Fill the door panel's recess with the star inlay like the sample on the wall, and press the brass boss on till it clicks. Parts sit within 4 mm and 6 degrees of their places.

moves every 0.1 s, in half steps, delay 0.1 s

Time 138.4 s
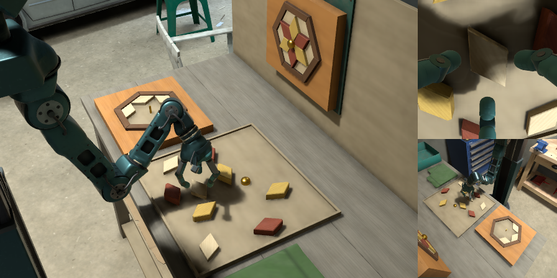C538 R477759528500600500414500551061t500461652i534519652m467519652e418740507

hold
R500516500
R500534500
R500542500
R500538500
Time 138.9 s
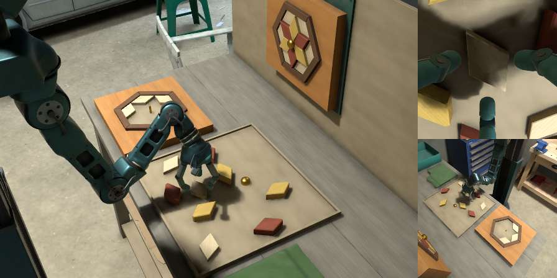C538 R477763528500600500414500551061t500461652i534519652m467519652e415741506

R500524500
hold
hold
hold
Rt500504500i496498500m504498500
hold
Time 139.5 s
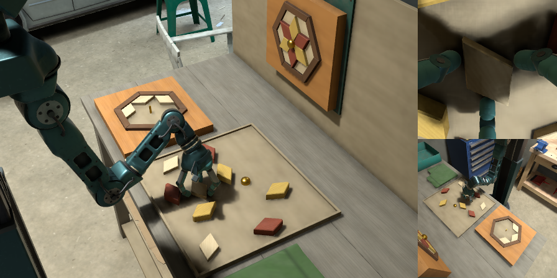C538 R477767528500600500414500551059t500462652i533519652m467519652e414741505

Rt500505500i496498500m504498500
Rt500500501i499500500m501500500
Rt500503499i495497499m504498499
Rt500506498i491495497m509495497
Rt500508497i489494496m511494496
Rm510494497
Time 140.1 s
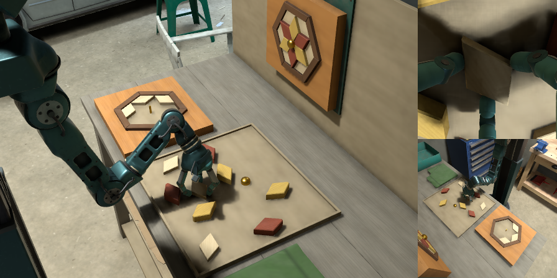C538 R477767528500600500414500551051t500467652i530517652m471517652e414741505

R500490500
R500470500i489494497
R496448508500496500500
R490430523500488500500
R478436553500476500500
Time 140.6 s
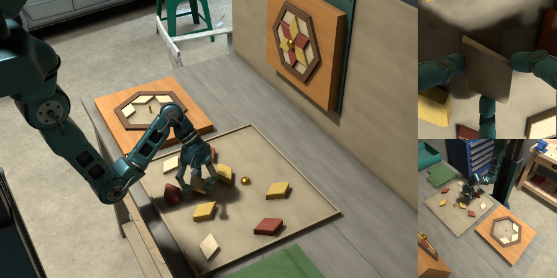C538 R476758530500600500412500548050t500467651i530517652m472516652e417740508

R461458586498460501500
R448480612498446501500
R444492623500440500500
R442498624501440502500
R442498624501440502500
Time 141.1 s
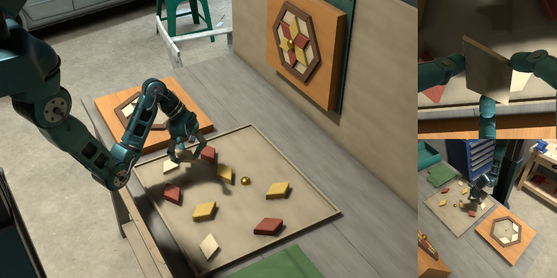C538 R464752557500600499400500505050t500467651i530517652m472516652e416737519

R445498624503438500500
R445498627503438500500
R443500626501438502500
R443498626501438502500
R443498626503440500500
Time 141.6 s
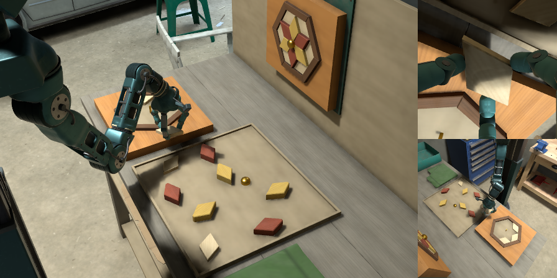C538 R449752589500600498412499452050t500467651i530517652m472516652e412732532

R443498626503440500500t500505499m510496497
R448502615503444500500m510496497
R455508599503452500500m510496497
R469520570504466502500i489494496m510496497
R484534538504482502500m510496497
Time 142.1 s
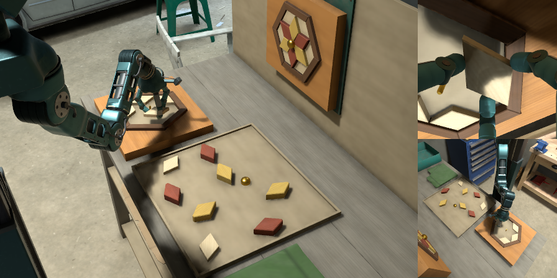C538 R437753616500600499442500419050t500467652i530517652m472516652e410724545

R497534512501494502500m510496497
Rm510496497
Rm510496497
Rm510497497
Rm510497497
R500504500502498499500m510497497
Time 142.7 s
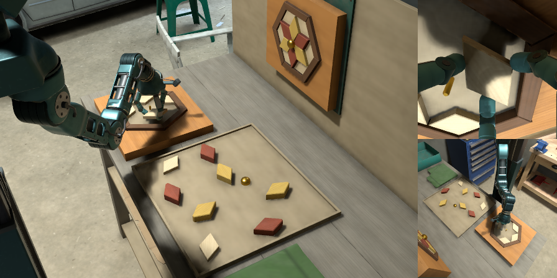C538 R436757618500600500444500417050t500467652i530517652m472516652e410724544

R501512502m510497497
R501518502m510497497
R500522500m510497497
R500522500m510497497
R500518500m510497497
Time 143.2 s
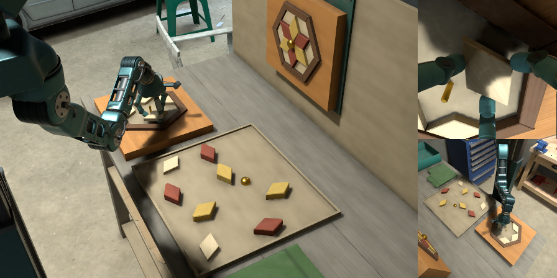C538 R437761618500600500445500416050t500467652i530517652m472516652e409726543

R500512500i489494496m510497497
Rm510497497
Rm510497497
Ri489494497m510497497
Rm510497497
Rt500503500i494497499m505499499
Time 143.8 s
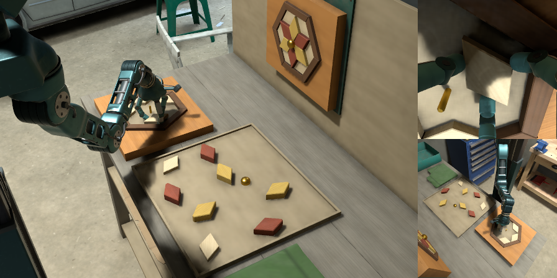C538 R437763618500600500445500416050t500467652i530517652m472516652e409726543

Rt500499500i499500500m500500501
Ri501500500m499500500
Rt500498500i501501500m499501500
Rt500498500i502501500m498501500
Rm498501500
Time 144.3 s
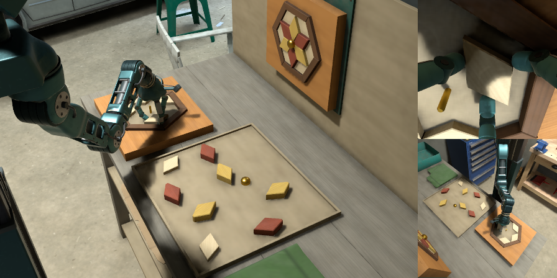C538 R437763618500600500445500417055t500465652i532519652m470518652e409726543

hold
hold
R500498500495500497500
R498496501485500494500i501500499
R498494504477502490500t500499500
R498492504472502487500m499500500
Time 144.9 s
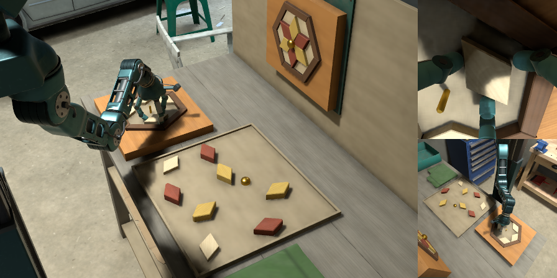C538 R436763618503600494445496417057t500464652i533519652m468518652e408723547

R500492500470500485500t500498500i500500501
R502494496473498485500m499501500
R506496488481500489500
R510498477
R513498475497500500500
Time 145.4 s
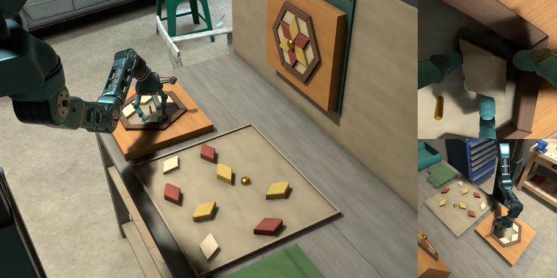C538 R437761616514595472443485419060t500462652i533519653m467519652e407717553

R511500476
R509500483
R504500489
R503500495
R502500499
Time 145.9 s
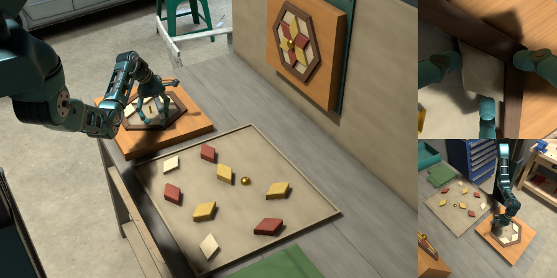C538 R439761611514595472444484419060t500462652i533519653m467519652e407719551

R500500503
R497498505
R496496508
hold
hold
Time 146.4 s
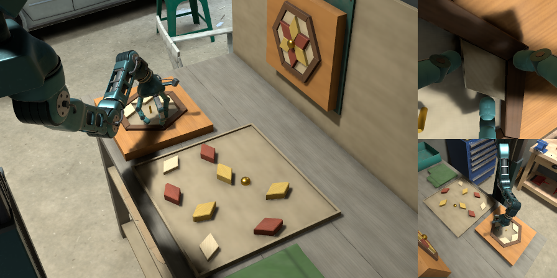C538 R439761612514595472443484419060t500462652i533519653m467519652e407718552

hold
hold
R500482500i501500500
R502464499500502500500t500499500
R508452491503508500500
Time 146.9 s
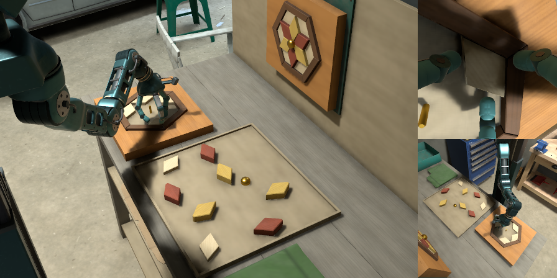C538 R439757613514595472443484419061t500462652i533519653m467519652e408718552

R518456481504518499500
R537472463507536499500
R556488448510554500500
R569498436512566499500
R574500432513572497500
